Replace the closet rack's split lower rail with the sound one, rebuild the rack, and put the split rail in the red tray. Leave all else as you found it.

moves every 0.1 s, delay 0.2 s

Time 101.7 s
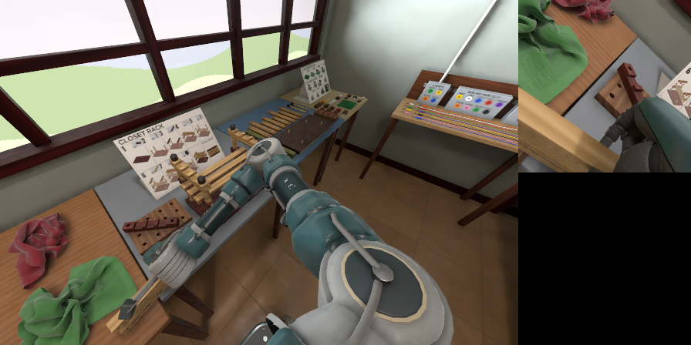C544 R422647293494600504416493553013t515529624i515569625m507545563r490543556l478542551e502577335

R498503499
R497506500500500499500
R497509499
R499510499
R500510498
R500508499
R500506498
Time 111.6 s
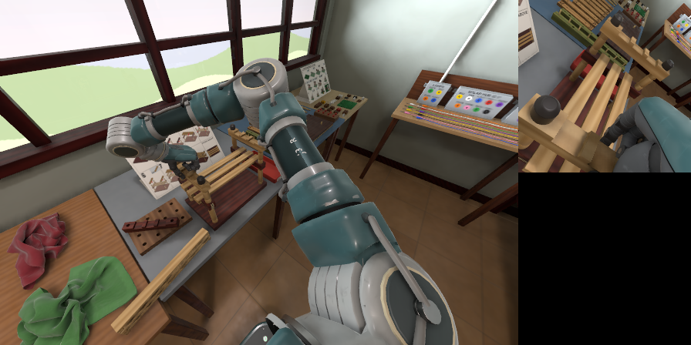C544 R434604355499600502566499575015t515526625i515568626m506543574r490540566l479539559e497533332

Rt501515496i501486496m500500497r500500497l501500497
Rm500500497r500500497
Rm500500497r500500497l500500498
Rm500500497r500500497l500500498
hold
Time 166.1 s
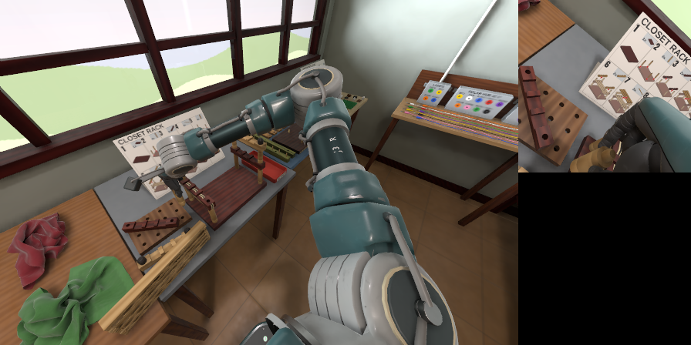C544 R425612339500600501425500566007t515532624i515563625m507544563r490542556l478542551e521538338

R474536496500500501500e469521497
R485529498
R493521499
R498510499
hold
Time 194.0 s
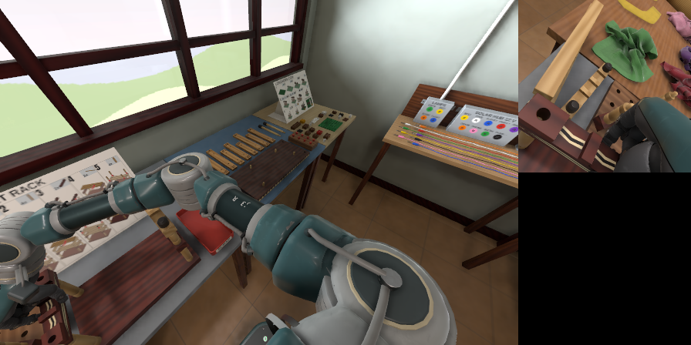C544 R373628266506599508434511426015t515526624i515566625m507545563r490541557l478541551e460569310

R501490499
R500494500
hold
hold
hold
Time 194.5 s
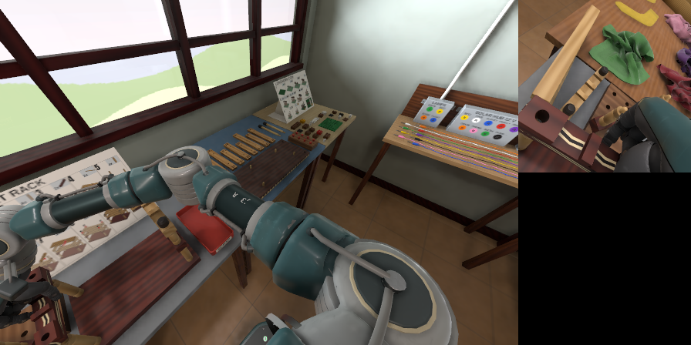C544 R373623266506599509434511426015t515526624i515566625m507545563r490542556l478541551e460565311

R505494502
R509487506
R515476514
R520469519500499500500
R526463525
R531462527e529480526
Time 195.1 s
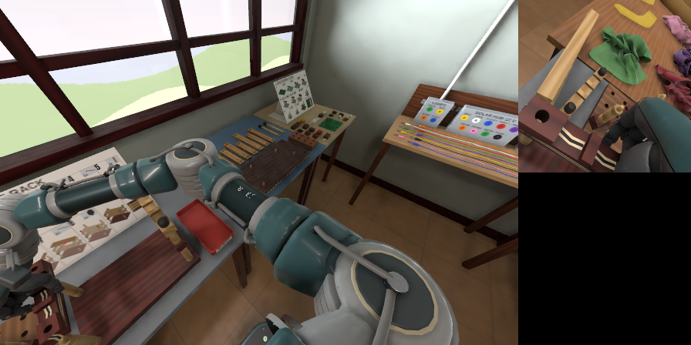C544 R376618268506599509434511426015t515526624i515566625m507545563r490542556l478541551e463563314

R534462530
R536464531
R538468532e538486523
R539470533e540488521
R541474533500501499500e542490519
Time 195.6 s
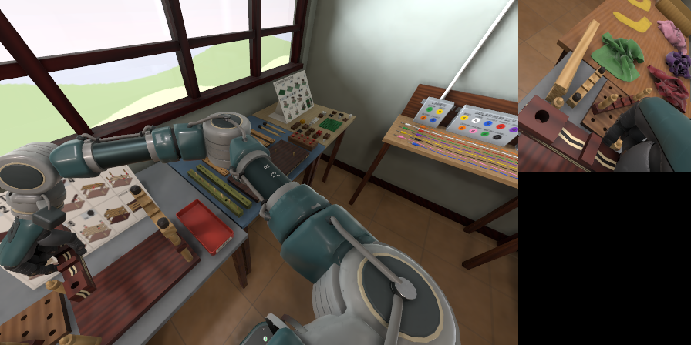C544 R393599284506599508434510425015t515526624i515566625m507545563r490542556l478541551e479555327

R542478533e544493517
R543482534e546495515
R544485534499500500500e548500513
R545489535e547502510
R545494535
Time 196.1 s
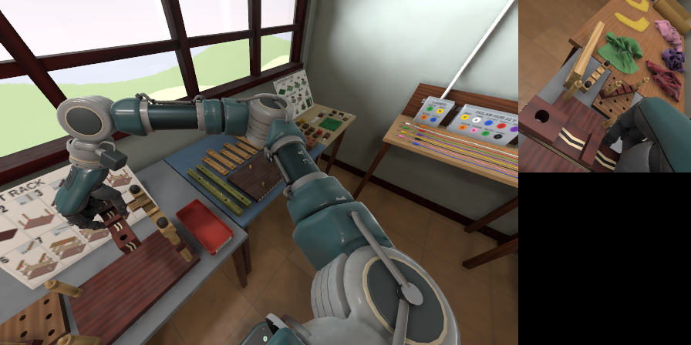C544 R412587300506599508433510426015t515526624i515566625m507545563r490542556l478541551e501549337

R544501535
R542509535
R537521534e540511500
R531532532
R522543527
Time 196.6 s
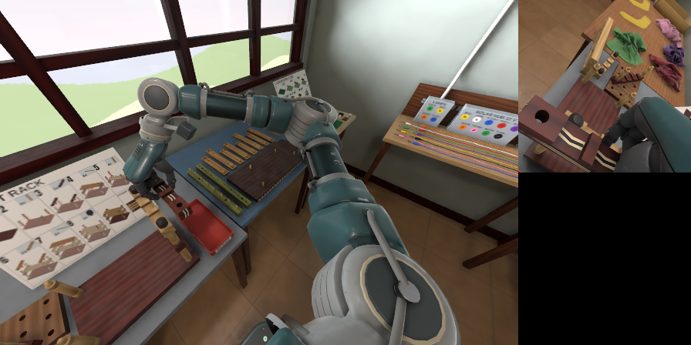C544 R436587321506600507433509426015t515526624i515566625m507545563r490542556l478541551e524552340

R514550522
R505554515
R499556511t502514496r500501500e499520499
R495557507e495520499
R494557507501501500500e491520499
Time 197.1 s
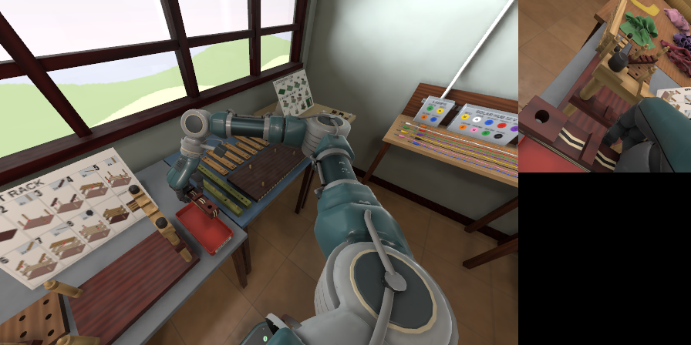C544 R444611333506600507433509426015t515526624i515566625m507545563r490542556l478541551e535561339

R494558506
R493557505
R494552504
R494545504
R497533502
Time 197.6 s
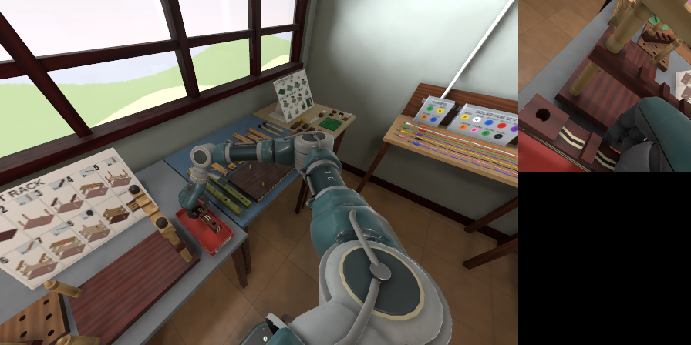C544 R442638337507600507433510426014t515526624i515566625m507545563r490543556l478541551e531572338

R499522500e494509498
R499510499e497503499
Re497501500
hold
hold
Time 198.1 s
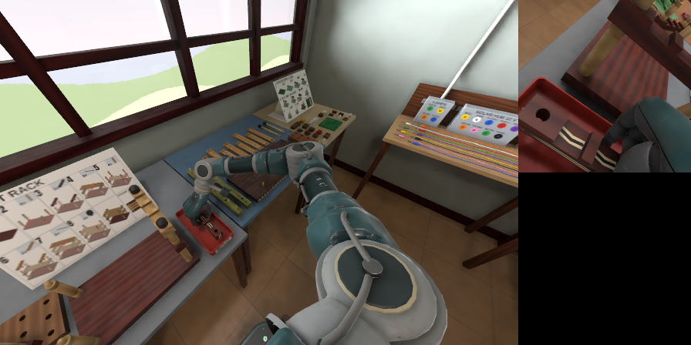C544 R440654338507600507433510426014t515526624i515566625m507545563r490543556l478541551e526580337

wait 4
R500500499
R499502499
R499504498500499500500
R499504498
R499504498
R499504499500499501500
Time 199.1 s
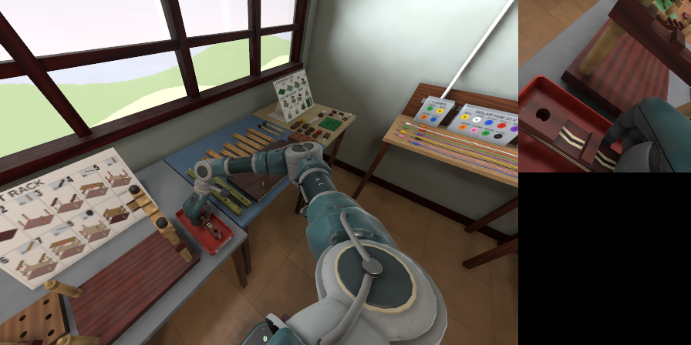C544 R440654338507600507433510426014t515526624i515566625m507545563r490543556l478541551e526580337

R499505499
R499505499
R499504498500499500500
R500504498
R500505499
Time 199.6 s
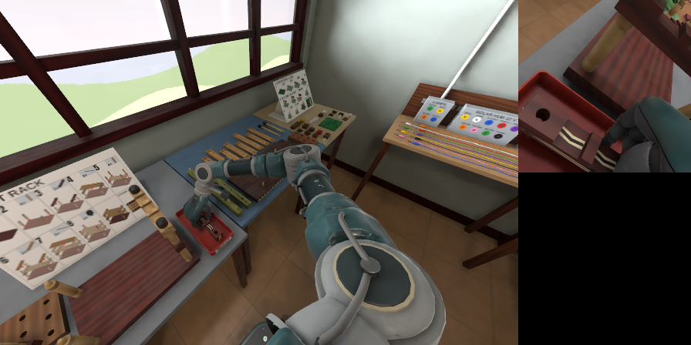C544 R439657338506600507434509425014t515526624i515566625m507545563r490543556l478541551e525582336

R500506499
R500505499
R500503499
R500502499
R500502498
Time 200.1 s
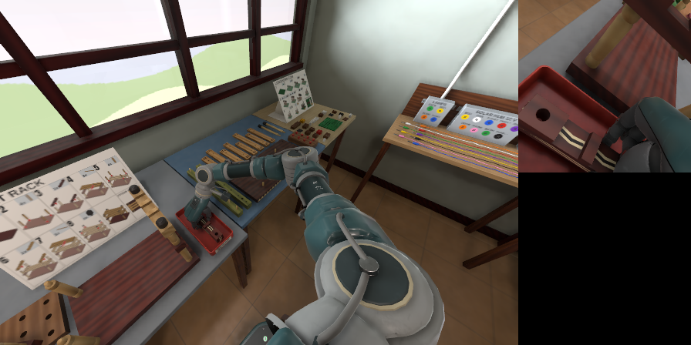C544 R439660338506600507435509425014t515526624i515566625m507545563r490543556l478541551e524583336

R500503498
R500503499
R500503499
R500503498
R500503498
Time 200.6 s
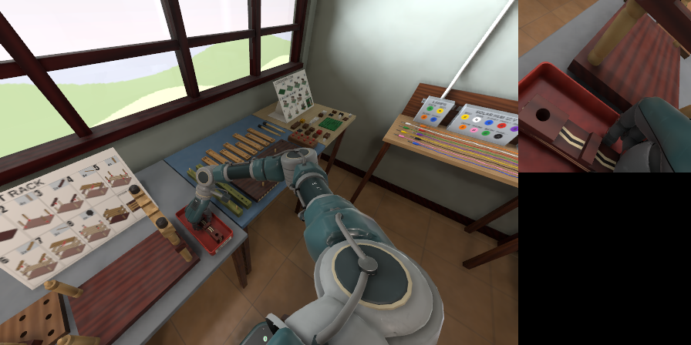C544 R439662338506600507435509425014t515526624i515566625m507545563r490543556l478541551e524584336

R500499499
hold
hold
R500499498
hold
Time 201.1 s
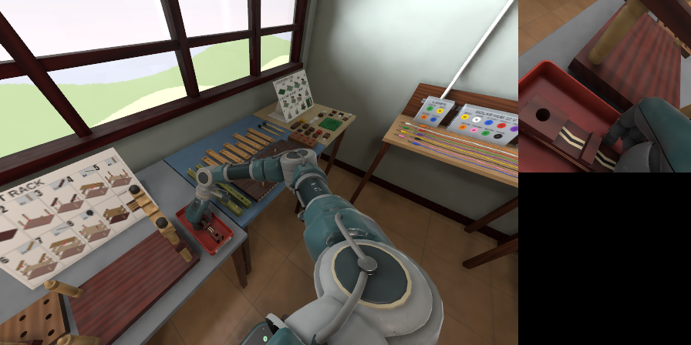C544 R439663338506600507435509425015t515526624i515566625m507545563r490543556l478541551e523585336

hold
Rt500512497i502489497
Rt500505499i501495499
R500499498t500499500i500501500
hold
Rt500498500i500501500
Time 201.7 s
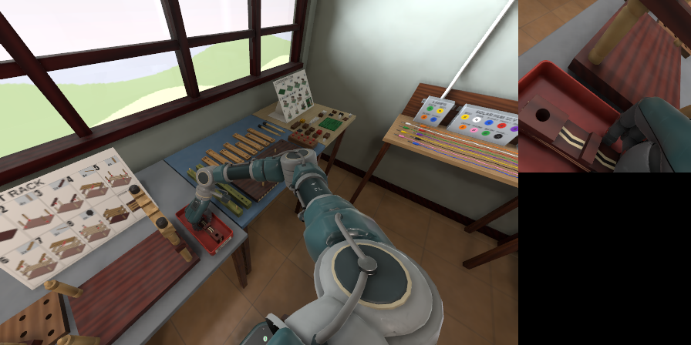C544 R439663338506600507435509425015t515526624i515567625m507545563r490543556l478541551e523585336

Rt500498500i500502500
Rt500495500i500505500m500500501
Rt500495500i500506500m500499505r500498504l501498503
Rm500498507r500499504l500498505
Ri500503500m500498508r500498507l500499504
Ri500502500m500500506l500500502
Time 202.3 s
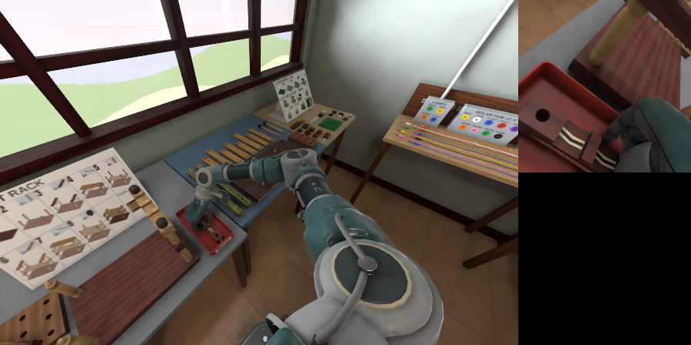C544 R439663338506600507435509425024t515520624i515573625m507544566r490542558l479540553e524585336

Rr500499505l500500502
Rr500500502
R499499498m500500501r500500502
Rl501500502
R499496498
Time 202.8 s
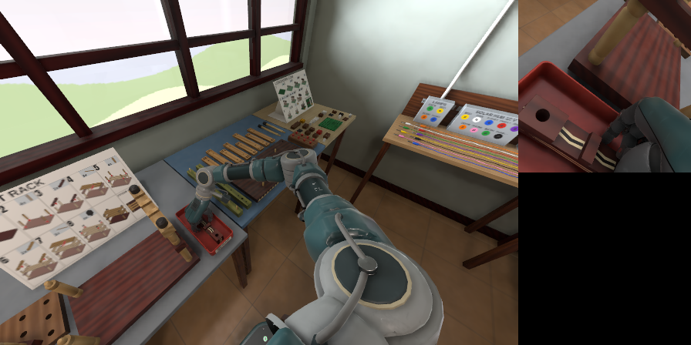C544 R439662338506600507435509425026t515519624i515575625m507544573r490540565l478539557e524585336

R500492498
R500485499l500500501
R500480499
R498472501500503500500
R496467503500507500500
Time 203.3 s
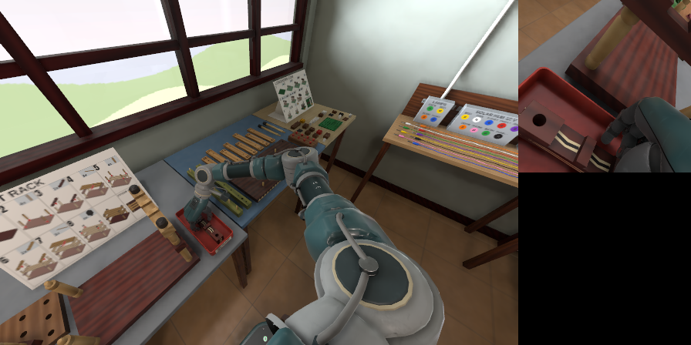C544 R439659338506600507435509425026t515519624i515576625m507544574r490540566l479539559e524583336

R493464506499512500500
R491465507499516500500e505483504
R491468509500519500500e506482504
R491470507500520500500
R491472506500520500500
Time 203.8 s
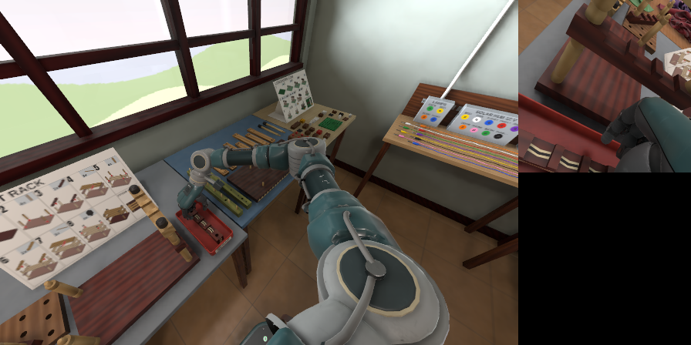C544 R436642341506600505422508438026t515519624i515576625m507544574r490540566l479539559e527577338

R490472506500520501500
R489474506500519501500
R489476505500519501500
R490477505500520500500
R490477505500520500500
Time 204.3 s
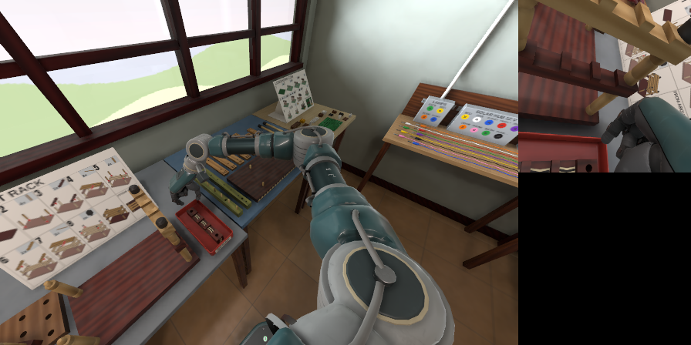C544 R431628345506600502406507468026t515519624i515576625m507544574r490540566l479539559e530569339

R490478504500520500500e496485502
R489478503500520501500
R488478503500520501500
R488479503500520501500
R487480503500520500500
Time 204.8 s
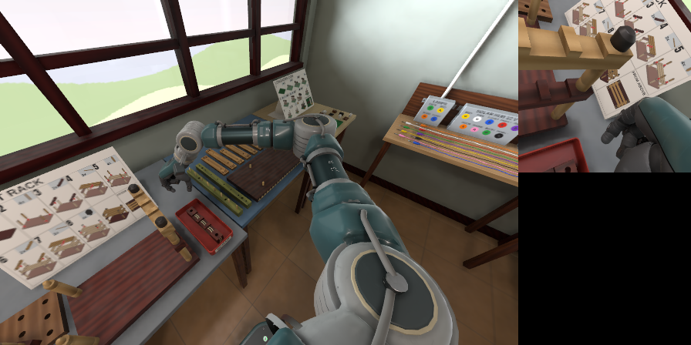C544 R426618347506600500400506499026t515519624i515576625m507544574r490540566l479539559e529561340

R487480502501519500500
R487480502501520500500
R487481502500520501500
R486482502500520501500
R484481502501520500500
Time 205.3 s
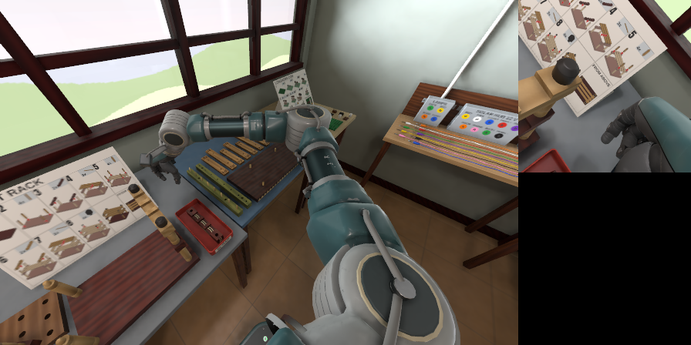C544 R420607349505600499406505533026t515519624i515576625m507544574r490540566l479539559e524556340

R483482500501520500500
R483482500501519500500e476486497
R483483499501519500500
R482482498501520500500
R480484495501520500500
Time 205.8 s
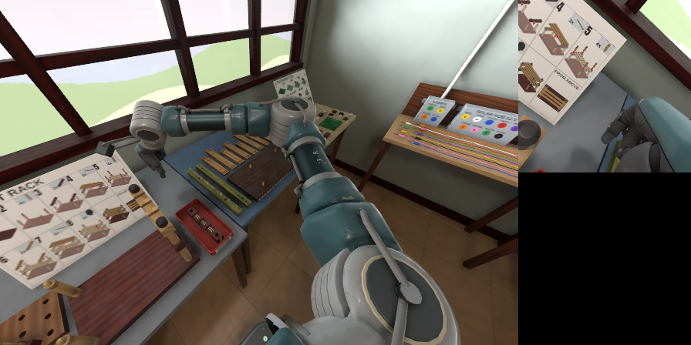C544 R411598351503600498424503565026t515519624i515576625m507544574r490540566l479539559e514552339

R479483494501520501500
R478485491501519500500
R478487488501520500500
R476489484501520500500
R475491480501519500500e461492481
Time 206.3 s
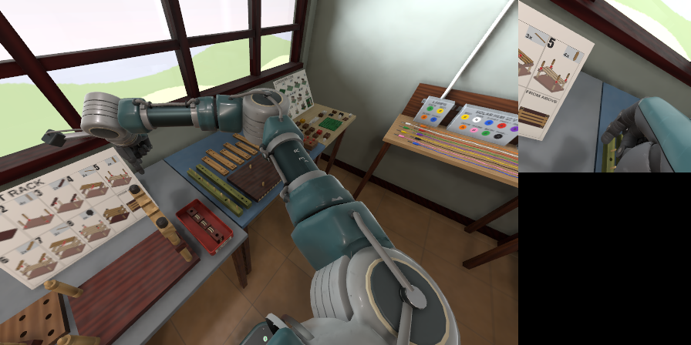C544 R401590348501600498451502587026t515519624i515576625m507544574r490540566l479539559e498546335

R477495478501518500500e461493479
R480497477501516500500e465495479
R485499480501513500500
R489500484501509500500
R494501490
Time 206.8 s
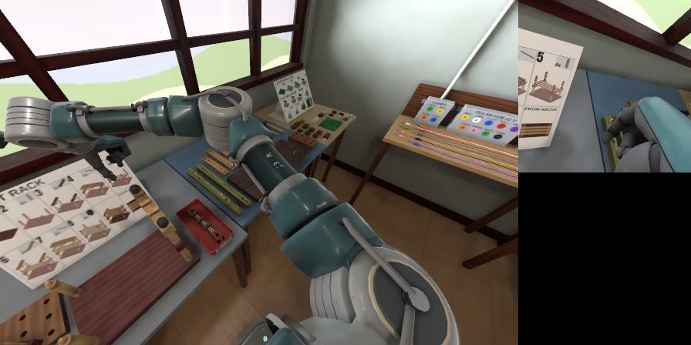C544 R390587339500600499481501598026t515519624i515576625m507544574r490540566l479539559e480542326

R497501495500501500500
R500499498
hold
hold
B500501500
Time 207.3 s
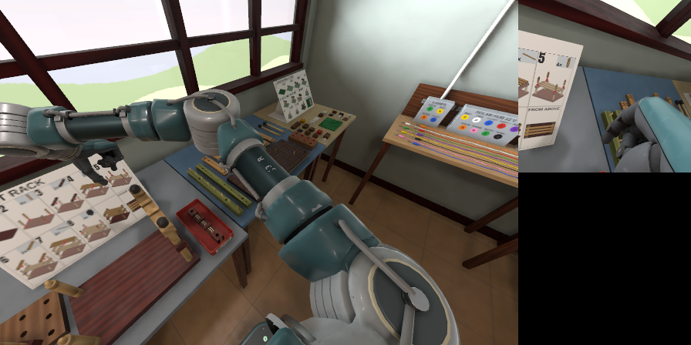C544 R387588336500600500487500599026t515519624i515576625m507544574r490540566l479539559e474542323

B498506500
B496515500
B494525500
B492535500
B490543500
B488550500
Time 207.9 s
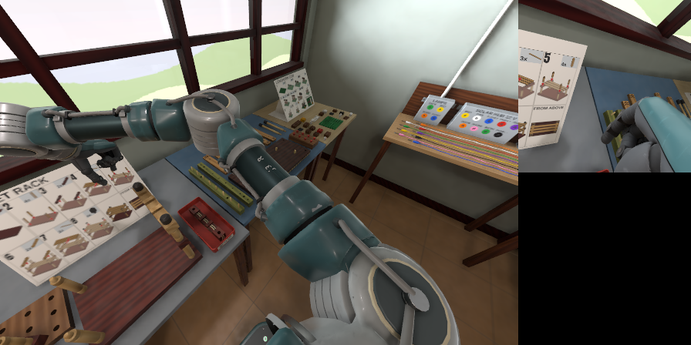C544 R387587335500600499487500599026t515519624i515576625m507544574r490540566l479539559e473542321

B486556500
B485561500
B484565500
B483568500
B482570500
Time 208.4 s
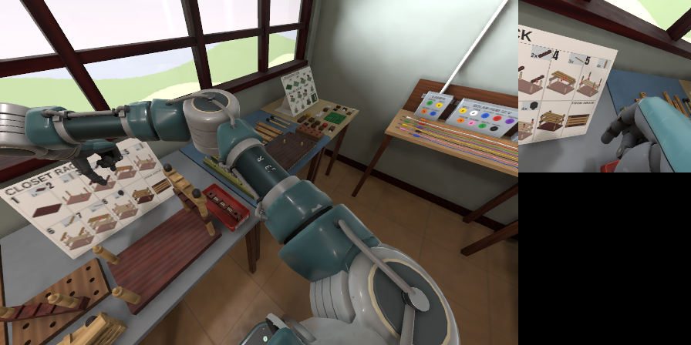C544 R387587336500600500487500599026t515519624i515576625m507544574r490540566l479539559e474542322

B482571500
B483570500
B484568500
B484564500
B485559500
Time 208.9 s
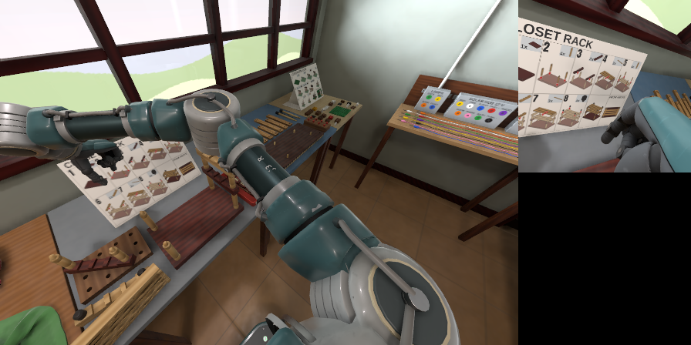C544 R387587336500600500487500599026t515519624i515576625m507544574r490540566l479539559e475542323

B487554500
B489547500
B490540500
B492531500
B495523500
